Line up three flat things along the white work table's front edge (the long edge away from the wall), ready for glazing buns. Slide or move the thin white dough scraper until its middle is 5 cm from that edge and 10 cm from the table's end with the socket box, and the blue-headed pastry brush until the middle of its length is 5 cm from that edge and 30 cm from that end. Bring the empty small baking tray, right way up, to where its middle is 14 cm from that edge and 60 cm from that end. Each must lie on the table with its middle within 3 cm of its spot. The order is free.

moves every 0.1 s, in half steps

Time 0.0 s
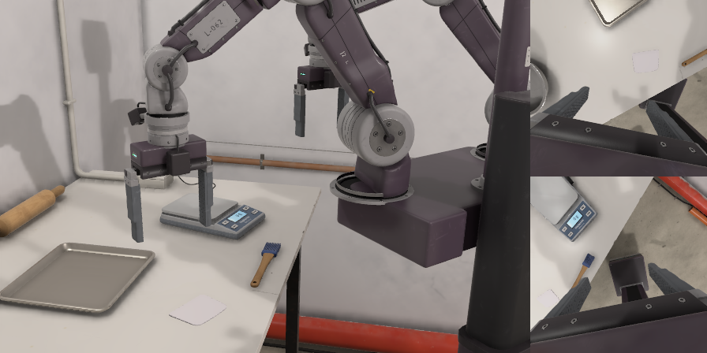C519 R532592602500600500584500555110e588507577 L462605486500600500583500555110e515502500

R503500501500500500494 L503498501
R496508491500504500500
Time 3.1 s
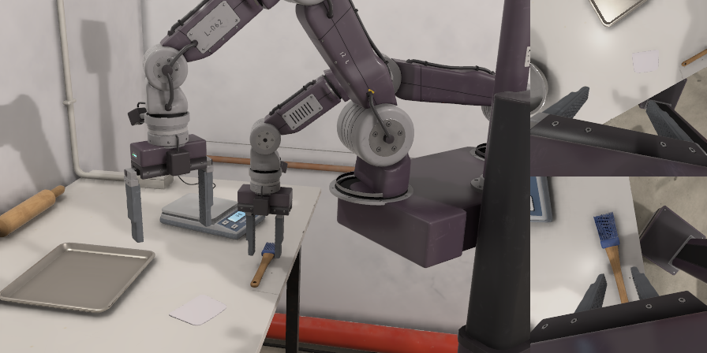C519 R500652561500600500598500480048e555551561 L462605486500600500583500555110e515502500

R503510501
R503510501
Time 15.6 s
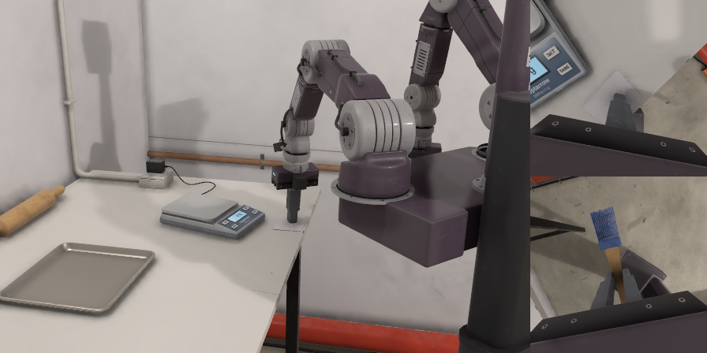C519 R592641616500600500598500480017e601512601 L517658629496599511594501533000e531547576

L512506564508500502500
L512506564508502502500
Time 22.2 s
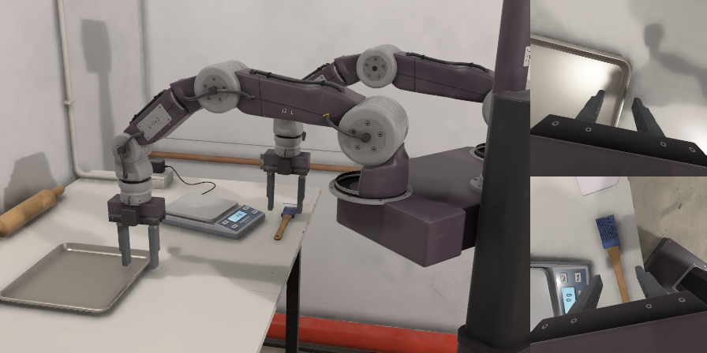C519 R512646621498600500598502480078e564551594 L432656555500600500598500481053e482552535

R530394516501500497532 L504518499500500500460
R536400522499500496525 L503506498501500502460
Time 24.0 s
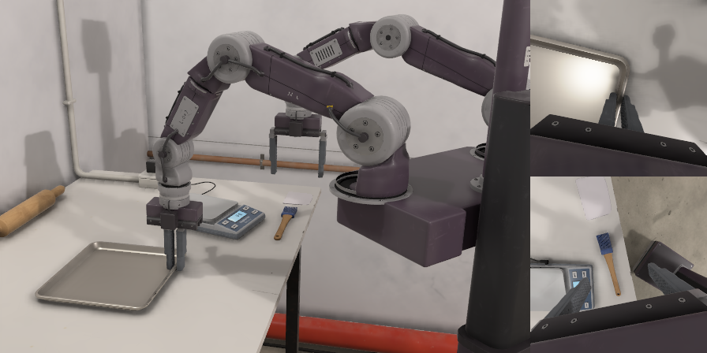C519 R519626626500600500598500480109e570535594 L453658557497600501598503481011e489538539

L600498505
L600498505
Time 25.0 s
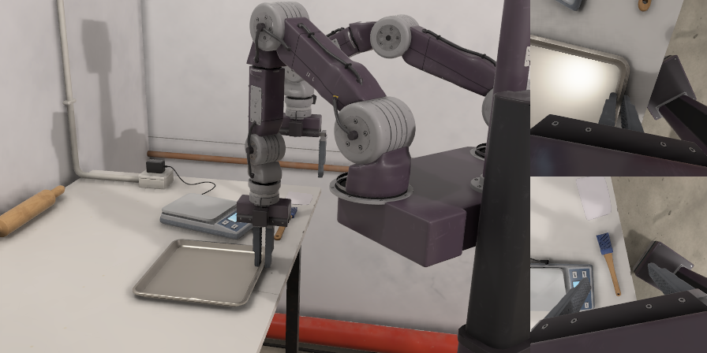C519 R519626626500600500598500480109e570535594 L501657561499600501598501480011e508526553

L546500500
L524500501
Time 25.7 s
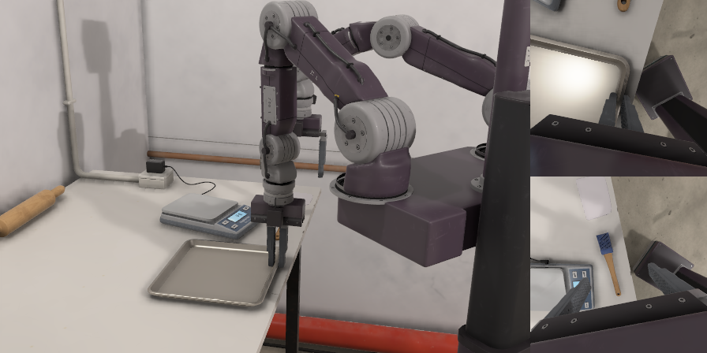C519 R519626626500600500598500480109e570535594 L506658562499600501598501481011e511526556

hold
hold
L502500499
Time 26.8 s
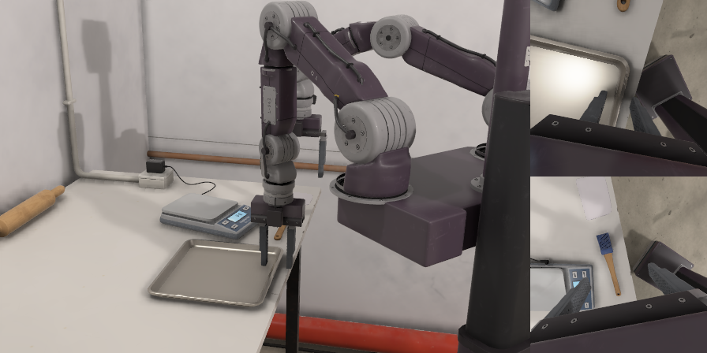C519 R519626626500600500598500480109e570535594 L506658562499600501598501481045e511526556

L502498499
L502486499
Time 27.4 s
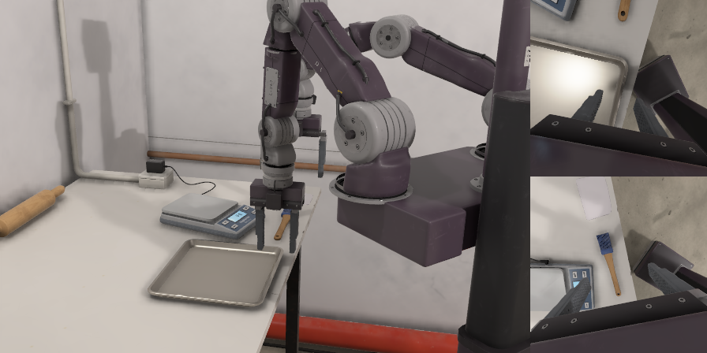C519 R519626626500600500598500480109e570535594 L506646562500600501598501480064e516515549

L503400498499500498531
L502416499500500500525
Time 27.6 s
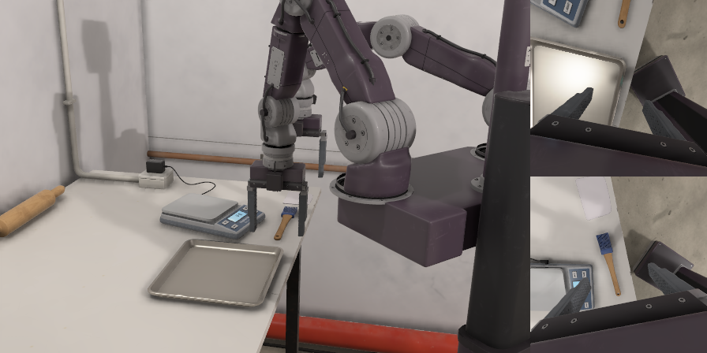C519 R519626626500600500598500480109e570535594 L506635562500600501598500481095e521508542

L502440499
L503464501
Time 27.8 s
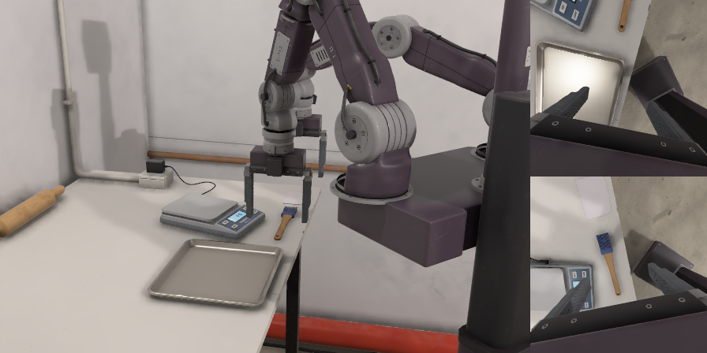C519 R519626626500600500598500480109e570535594 L506628562500600501598501481110e525504537

hold
hold
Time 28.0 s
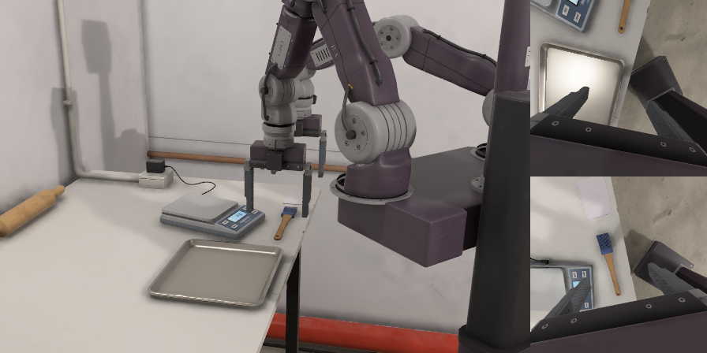C519 R519626626500600500598500480109e570535594 L506626562500600501598501481110e526503536

L502498499
hold
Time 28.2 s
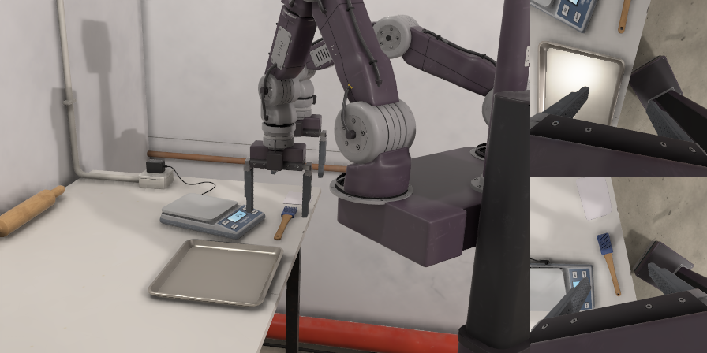C519 R519626626500600500598500480109e570535594 L506627562500600501598500480110e526503536

hold
hold
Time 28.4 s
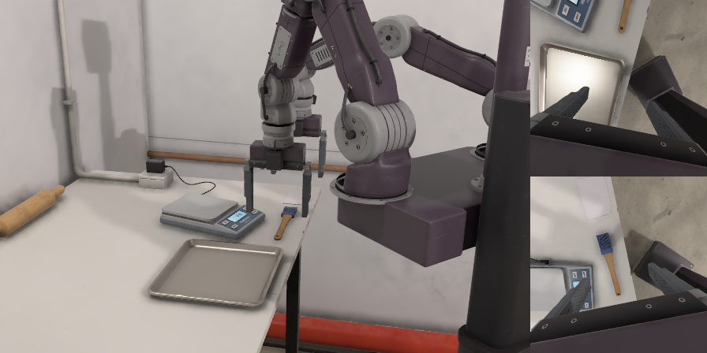C519 R519626626500600500598500480109e570535594 L506626562500600501598500481110e526503536

hold
hold
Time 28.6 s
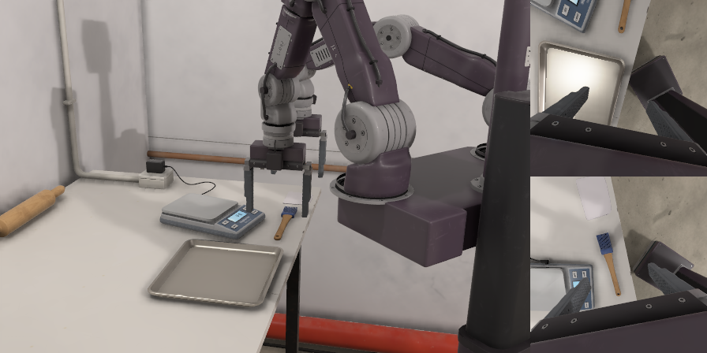C519 R519626626500600500598500480109e570535594 L506626562500600501598500481110e526503536

hold
hold
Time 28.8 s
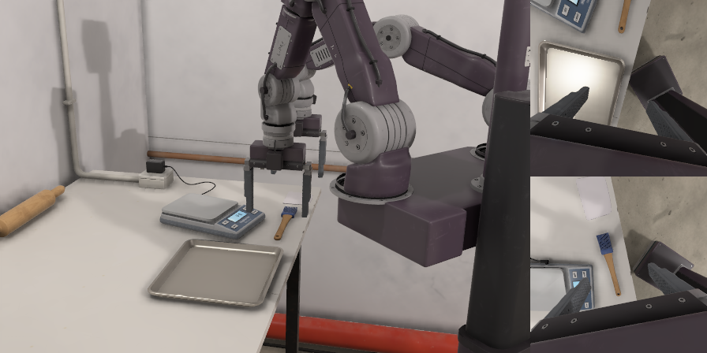C519 R519626626500600500598500480109e570535594 L506626562500600501598500481110e526503536

hold
hold
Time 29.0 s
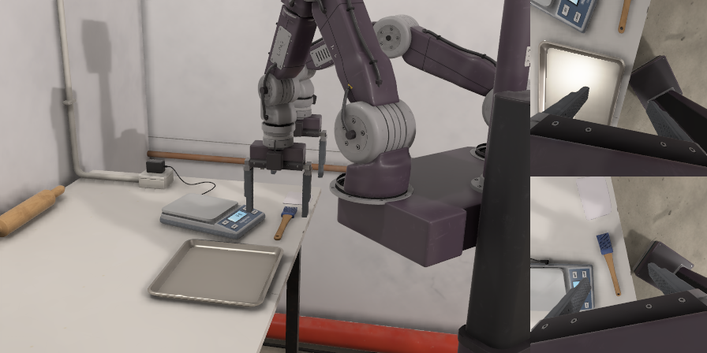C519 R519626626500600500598500480109e570535594 L506626562500600501598500481110e526503536

done
